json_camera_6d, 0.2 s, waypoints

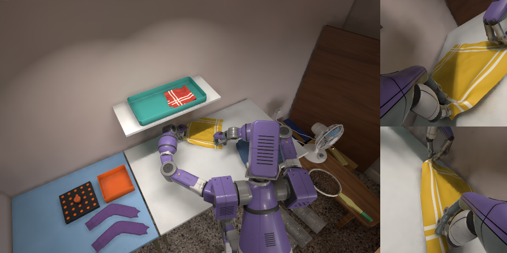R 197 127 1657, 3 67 74, -69 -52 51, 0, tips 16 58 114, 24 47 121, 4 53 122, -13 54 122. L -40 69 1679, 11 58 81, -56 71 -43, 0, tips 16 -39 125, 22 -52 126, 9 -52 126, -13 -47 122. Base. Camera 1329, -3 -67 -74
{"right": {"position": [0.197, 0.127, 1.657], "rotation": [-0.727, 0.524, -0.443, -0.686, -0.523, 0.506], "gripper": 0.000, "thumb": [0.016, 0.058, 0.114], "index": [0.024, 0.047, 0.121], "middle": [0.004, 0.053, 0.122], "ring": [-0.013, 0.054, 0.122]}, "left": {"position": [-0.040, 0.069, 1.679], "rotation": [0.818, 0.406, -0.407, -0.563, 0.707, -0.428], "gripper": 0.000, "thumb": [0.016, -0.039, 0.125], "index": [0.022, -0.052, 0.126], "middle": [0.009, -0.052, 0.126], "ring": [-0.013, -0.047, 0.122]}, "base": [0.000, 0.000, 0.000]}

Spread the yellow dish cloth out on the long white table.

{"right": {"position": [0.197, 0.127, 1.658], "rotation": [-0.737, 0.516, -0.436, -0.675, -0.529, 0.514], "gripper": 0.000, "thumb": [0.015, 0.042, 0.124], "index": [0.021, 0.053, 0.125], "middle": [0.004, 0.053, 0.125], "ring": [-0.013, 0.049, 0.122]}, "left": {"position": [-0.040, 0.068, 1.679], "rotation": [0.821, 0.404, -0.403, -0.559, 0.711, -0.426], "gripper": 0.000, "thumb": [0.020, -0.079, 0.102], "index": [0.018, -0.026, 0.113], "middle": [0.005, -0.038, 0.119], "ring": [-0.013, -0.048, 0.122]}, "base": [0.000, 0.000, -0.001]}
